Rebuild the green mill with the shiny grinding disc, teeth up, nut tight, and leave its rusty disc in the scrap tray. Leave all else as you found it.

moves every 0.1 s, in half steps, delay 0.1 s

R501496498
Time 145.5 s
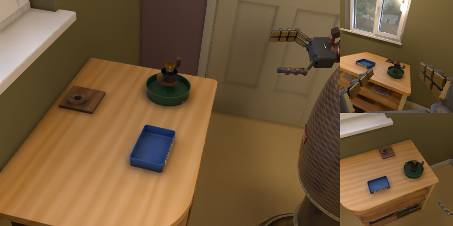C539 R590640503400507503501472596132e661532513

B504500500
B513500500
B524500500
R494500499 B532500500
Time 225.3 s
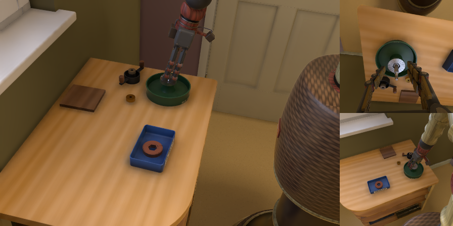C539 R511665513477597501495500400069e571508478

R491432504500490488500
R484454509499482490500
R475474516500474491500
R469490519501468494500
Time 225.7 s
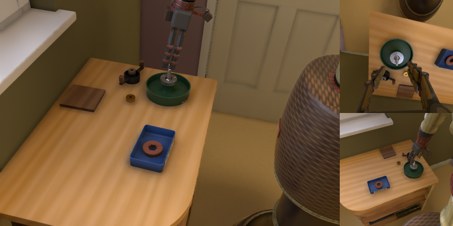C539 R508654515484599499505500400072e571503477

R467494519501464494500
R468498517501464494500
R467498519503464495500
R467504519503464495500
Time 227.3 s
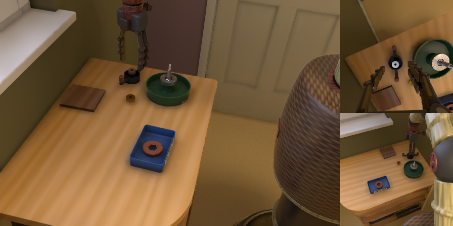C539 R478670532500600499585499447072e546534488

R501498498
hold
hold
hold
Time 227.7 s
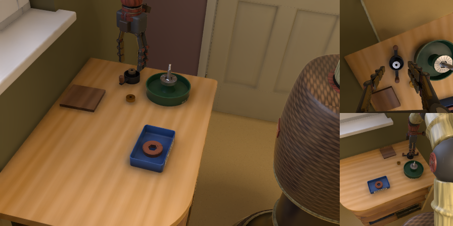C539 R477671532500600500585500447072e546535488

R503504499
R503512499
R503528499
R501538498503500499500
R503546499
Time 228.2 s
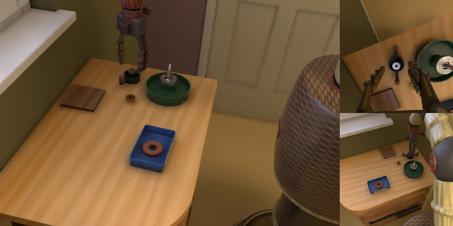C539 R478675532500600500585500447072e545539488

R501544498
R503532499
R503518499499500502476
R503506499
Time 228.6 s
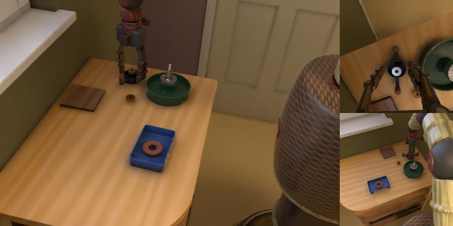C539 R478684532500600500585500447072e543544489

hold
hold
hold
hold
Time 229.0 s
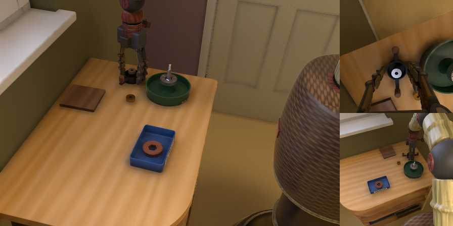C539 R478685532500600500585500447060e544545490

hold
hold
hold
R501488498500500500490
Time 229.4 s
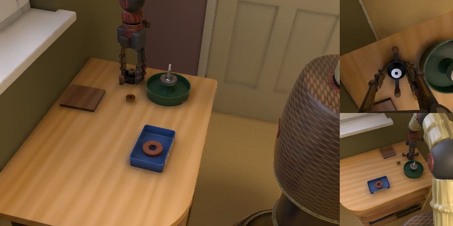C539 R478685532500600500585500447056e544545490

R501478498
R499460497
R501442498
R501418498
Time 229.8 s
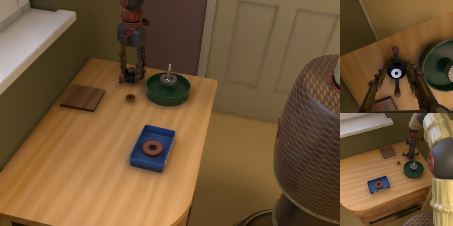C539 R478681532500600500585500447056e545540489

R501408498
R505406496
R511414492
R522424485
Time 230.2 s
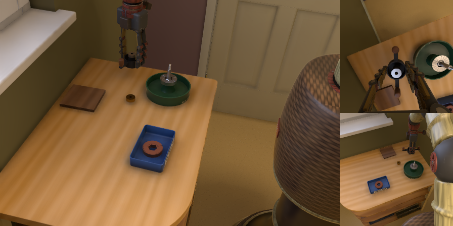C539 R478664532499600500585500447056e549527486

R535438478
R554454468
R567466461
R574474456
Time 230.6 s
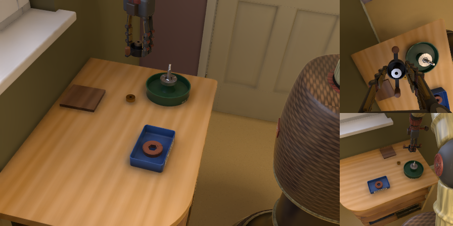C539 R487653527499600500585501447056e557515482

R576480453
R572484455
R568486459
R554490468
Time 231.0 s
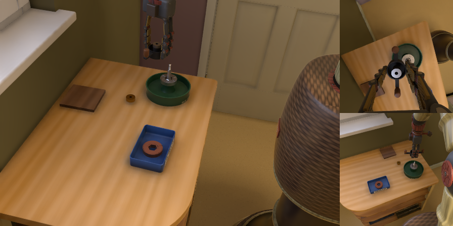C539 R502650518499600500585501447056e566505477

R542494473
R525498484
R512498491
hold
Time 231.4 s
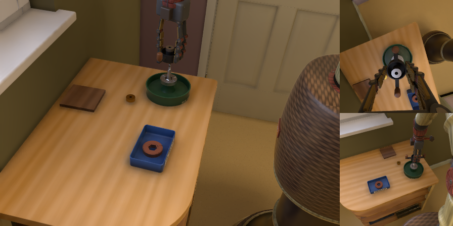C539 R510650514500600500585500447056e568503475

hold
hold
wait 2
R503494499
hold
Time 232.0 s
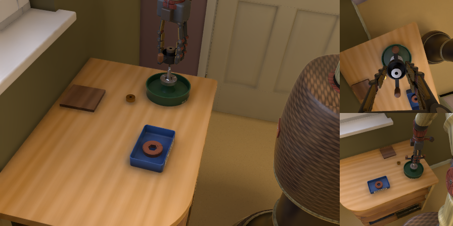C539 R510651514500600500585500447056e568503475

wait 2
R501496498
R502500496
R504504497
R504504497503500499500
R501504498
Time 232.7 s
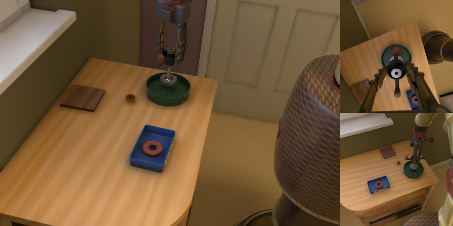C539 R510652514500600500585500447056e568504475

R501504498
R501504498
R503504499
R503504499
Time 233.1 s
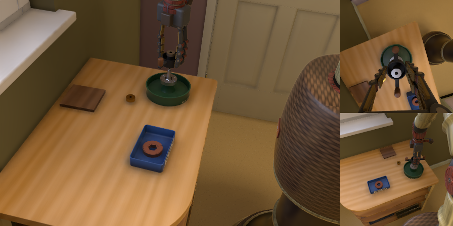C539 R510655514500600501585500447056e566505476

R503504499
R501504498
R502504496
R502506496
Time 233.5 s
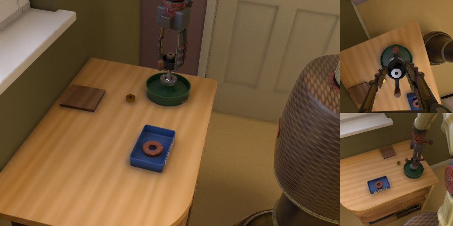C539 R510657514500600501585500447056e566507476

R501504498
R501504498
R503504499
R504506497
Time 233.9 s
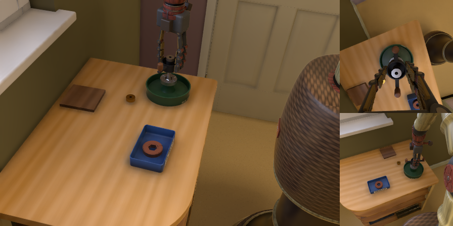C539 R510659514500600501585500447056e565508477

R501504498
R501504498
R501504498
R503504499
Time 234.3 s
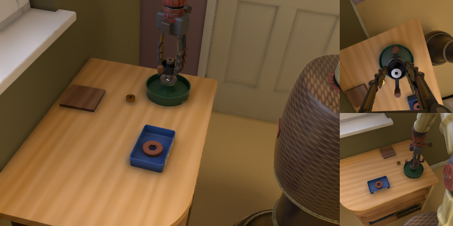C539 R510662514500600501585500447056e564510477

R501504498
R501504498
R501506498
R501504498
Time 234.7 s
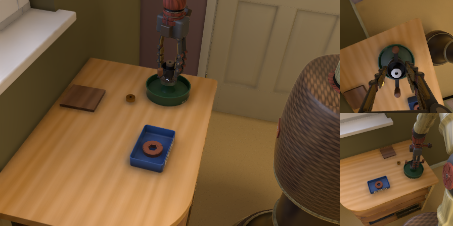C539 R510664514500600501585500447056e563511478

R503504499
R503504499
R503504499
R501504498
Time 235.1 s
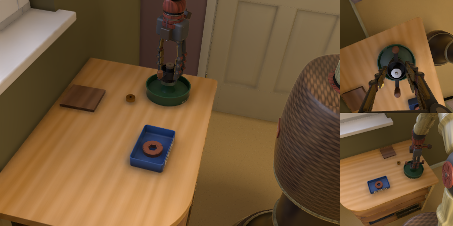C539 R510666514500600501585500447056e562513479

R501504498
R501506498
R501504498
R501502498
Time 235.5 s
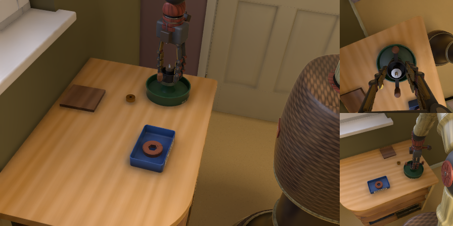C539 R510669514500600501585500447056e561514479

R501494498
hold
hold
hold
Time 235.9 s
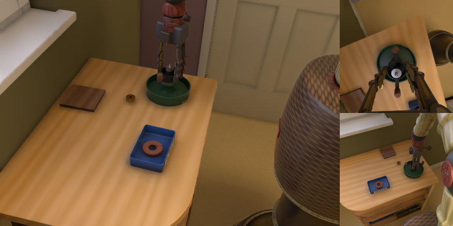C539 R510669514500600501585500447056e561514479

hold
hold
R503496499500500500513
hold
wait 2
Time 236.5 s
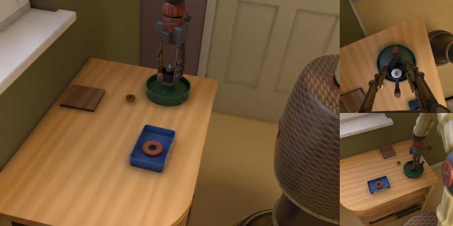C539 R510669514500600500585500447056e561514479

hold
hold
hold
hold
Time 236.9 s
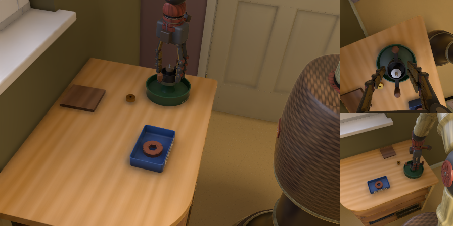C539 R510668514500600501585500447069e561514479

R501492498
R501480498
R501462498
R499438497500498500500
R494430494500494500476
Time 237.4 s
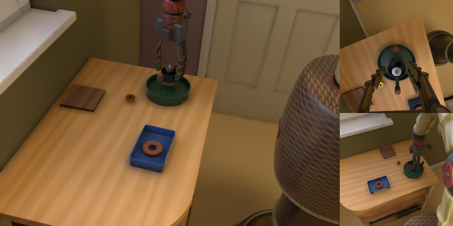C539 R510664514500600501585500447069e564509477

R482436490500486500500
R472456485498478499500
R455478482498470499500
R447496480500464500500
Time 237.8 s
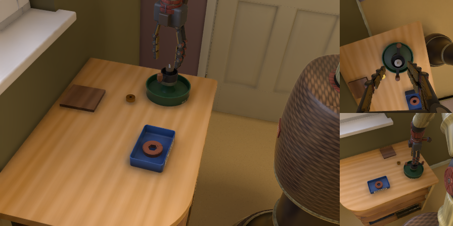C539 R506652512500600501591500458067e564505474

R443502478500462500500
R443498478499460502500
R446498478499460502500
R446500478501462503500
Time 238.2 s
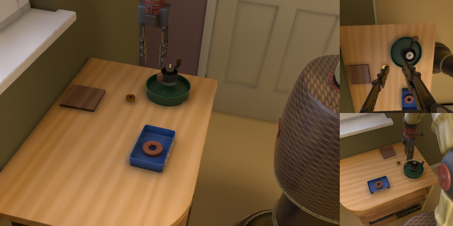C539 R493653507501600500599499485045e558509472

R444500477502462501500
R448506478500462500500
R453512481499466502500
R465528485499474502500
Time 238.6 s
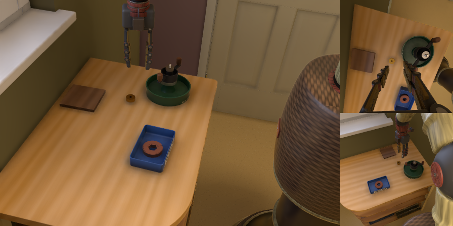C539 R482654502501600501599499513045e551515469

R478550490499482502500
R489568494500490500500
R496576498
R500568500
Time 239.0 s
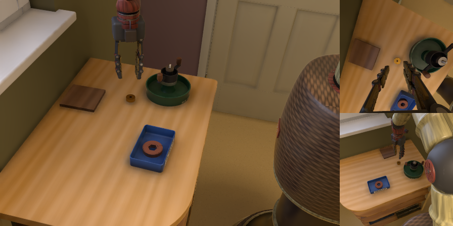C539 R477666501501600500597499524045e545525470

R504548500
R504524502
hold
R503498499
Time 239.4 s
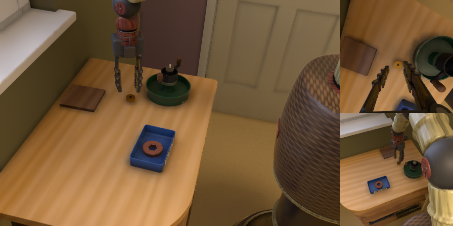C539 R477676501501600501597499524045e543529472

hold
hold
hold
R503502499499500502500
R506508501
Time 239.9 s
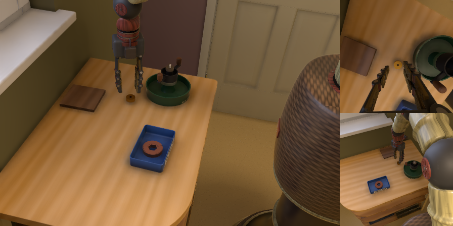C539 R477676501500600501597500524045e543529472

R509518500
R509526500
R507534499
R504534500
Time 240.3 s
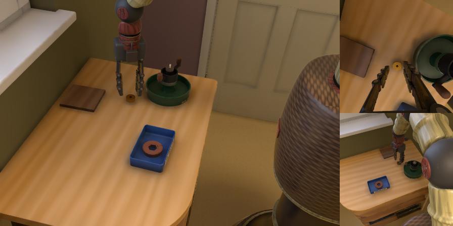C539 R478681501500600500597500524045e542533473

R503524499
R503512499500500500477
R503504499
hold
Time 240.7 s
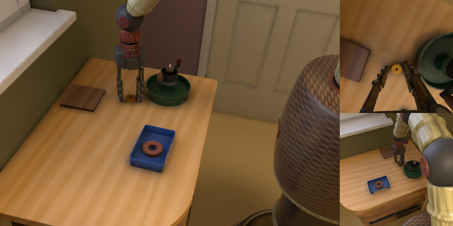C539 R479686501500600500597500524045e541536473

hold
hold
hold
hold
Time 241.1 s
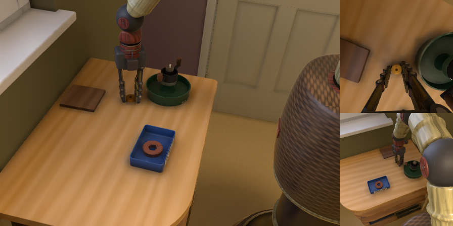C539 R479686501500600500597500524030e541536473

hold
hold
R503484499
R503470499
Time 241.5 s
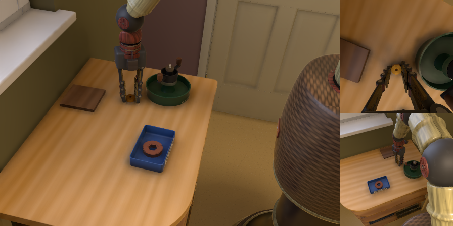C539 R479686501500600500597500524030e541536473

R500444500
R503422499
R500404500
R503398499500498500500
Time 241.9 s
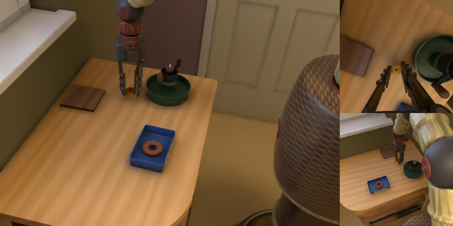C539 R478674501499600500597500524030e545525471

R510404503500496500500
R519416506498492499500
R538440514498482499500
R555460521498474499500
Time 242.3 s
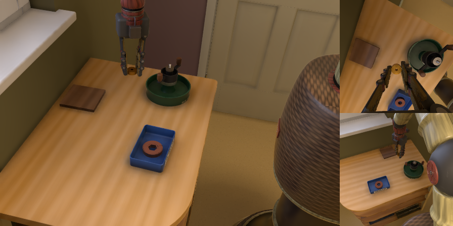C539 R481655502499600500596501528030e553513470

R570476527500468500500
R579484531501464498500
R582490529501462498500
R578490529500462500500
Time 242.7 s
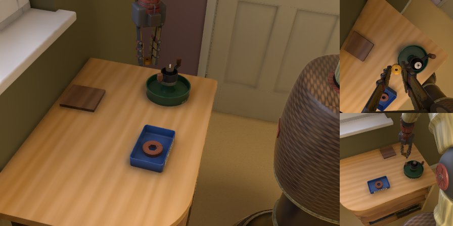C539 R496651508499600500586500551030e562506472

R569494524500468500500
R556500519501474498500
R534502512501482498500
R518504505
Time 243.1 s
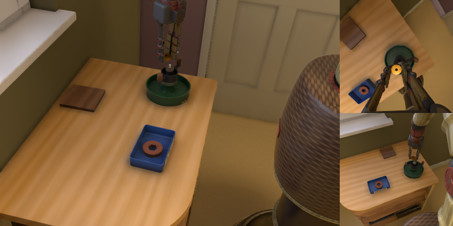C539 R509651513499600500573500568030e567503475

R506502501
hold
R503494499500498500500
hold
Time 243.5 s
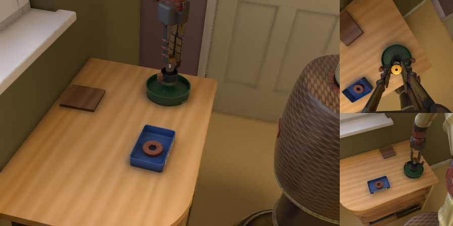C539 R510652513500600500572500570030e568504475

R501496498500500500500
hold
R501496498
hold
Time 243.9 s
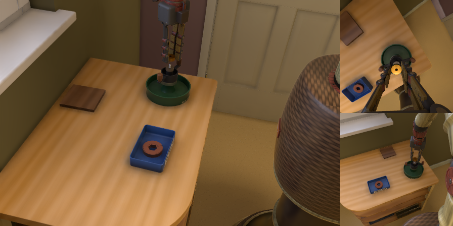C539 R510652513500600500571500570030e567504475

hold
hold
R501498498
R501502498
R504506497
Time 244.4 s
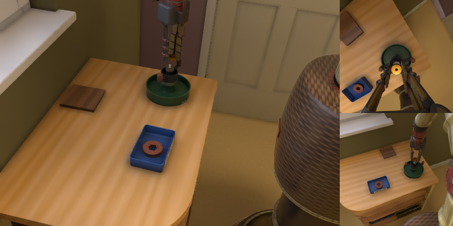C539 R510652513500600500571500570030e567504475

R504508497
R504508497
R501506498
R501506498
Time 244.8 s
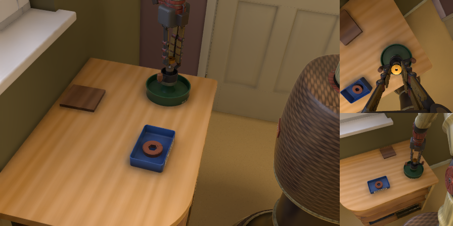C539 R510655513500600500571500570030e566505476

R501508498
R503508499
R501494498
R501488498
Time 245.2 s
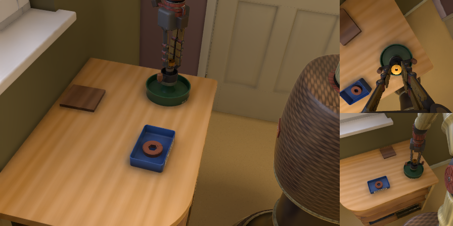C539 R510657513500600500571500570030e566506476

hold
hold
hold
hold
hold
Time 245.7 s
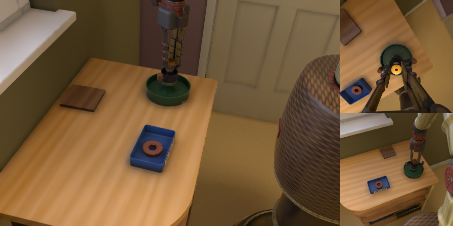C539 R510656513500600500571500570030e566506476

R503498499
R503502499
R501504498
R501504498
R501502498
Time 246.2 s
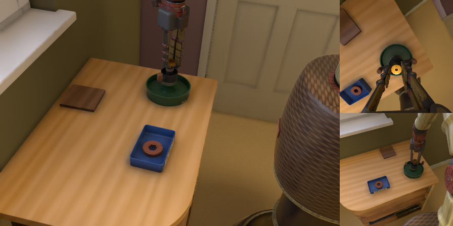C539 R510657513500600500571500570030e566507477

R504502497
R502502496
R502502496
hold
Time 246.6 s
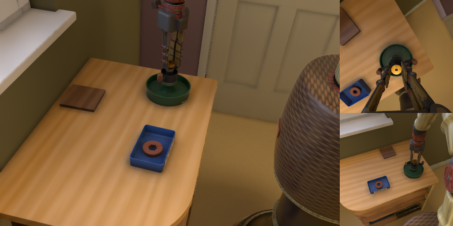C539 R510658513500600500571500570030e565507477

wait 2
R501504498
R504502497
hold
R503502495
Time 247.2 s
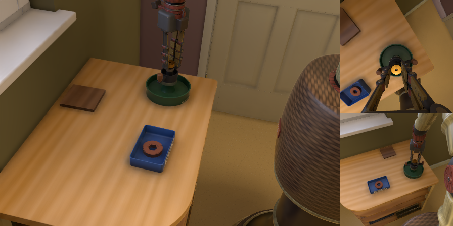C539 R510658513500600500571500570030e565507477

hold
R500502496
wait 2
R499502497
hold
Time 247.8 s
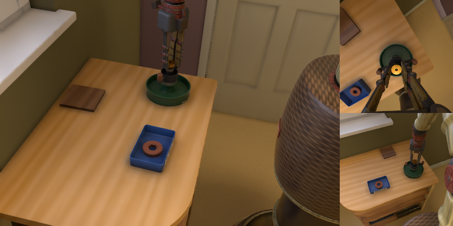C539 R510658513500600500571500570030e565507477

R500500500
hold
R502502501
R503500499
R504500500
hold
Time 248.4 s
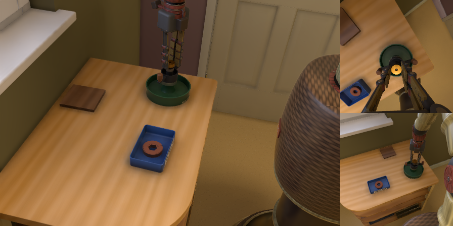C539 R510658513500600500571500570030e565507477

R505502498
R506502497
hold
R507502495
hold
R507502492
R505502491
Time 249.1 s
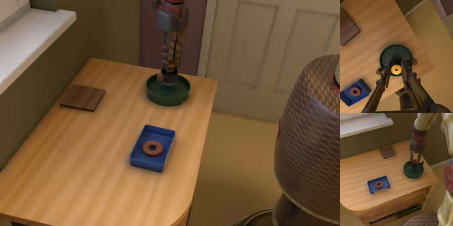C539 R510658513500600500571500570030e565507477

hold
R502504492
hold
R500504491
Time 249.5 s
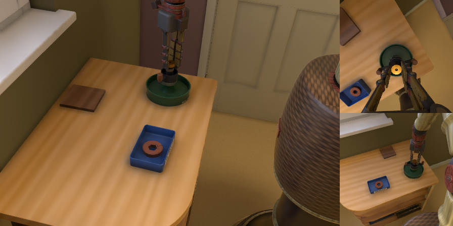C539 R510658513500600500571500570030e565507477

R499504490
R497502494
R497502496
R501502498
